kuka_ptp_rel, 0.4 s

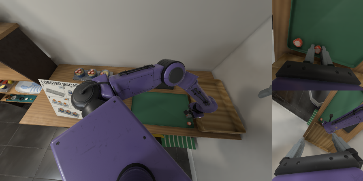R joints 152 30 50 92 -4 -111 79, 468 -161 1278, 0 0 -100, 0 100 0, 94. L joints 99 -17 36 60 -30 -58 36, 506 -69 840, 0 0 -100, 58 81 0, 23. Torso joints 818. Base. Head 49 60. Camera 94 50 1517, 33 37 -87, 75 -66 0

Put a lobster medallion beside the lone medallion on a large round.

R: PTP_REL {A1 0.02, A2 0.11, A3 -0.01, A4 0.25, A5 -0.17, A6 0.19, A7 0.00}
L: PTP_REL {A1 7.70, A2 5.73, A3 5.88, A4 9.42, A5 -2.72, A6 -3.11, A7 4.33}
L: GRIP(18.1)
SET_torso({t1 1.0})
